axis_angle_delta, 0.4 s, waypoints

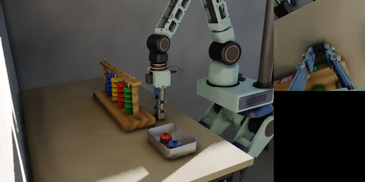R 399 48 25, 1 1 -100, 15 99 1, 28. Base. Camera 892 929 484, -39 -86 -34, -90 43 -5

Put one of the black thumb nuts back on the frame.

position: 0.1 0.0 5.6; rotation: -0.02 0.01 1.00 24.0; gripper: 2.0
